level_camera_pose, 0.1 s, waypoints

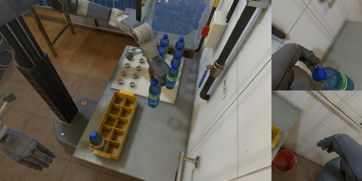R -346 638 181, 0 100 0, 92 0 -40, 96, tips 15 -12 123, 21 106 124, 4 106 125, -13 107 122, -28 104 102. L 92 687 512, 0 100 0, -68 0 74, 21, tips 17 -28 124, 24 -64 126, 5 -64 125, -10 -43 56, -22 -42 51. Base. Camera 995, -1 83 56, 100 1 0
R413659295500600500592500460096t500500500i500500500m500500500r500500500l500500500 L523672378500600500432500574021t500500500i500500500m500500500r500500500l500500500 B500500500

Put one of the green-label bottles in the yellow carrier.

L518671372500600500436500576007t502467486i497517493m500515493r501501500l501501501
